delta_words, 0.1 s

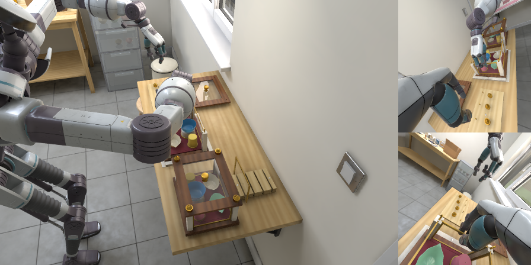R -109 937 1168, 2 100 5, -20 -5 98, 0, tips 22 48 153, 34 66 155, 8 68 155. L -217 829 1408, 0 100 0, -86 0 51, 19, tips 21 -31 153, 23 -86 155, 9 -55 93. Base. Camera 1067, 1 70 72, 100 -1 0

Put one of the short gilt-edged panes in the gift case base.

R right 0t500499500i500501500m500501500 L right 0 close 1t500500500i500500500m500501499 B500500500
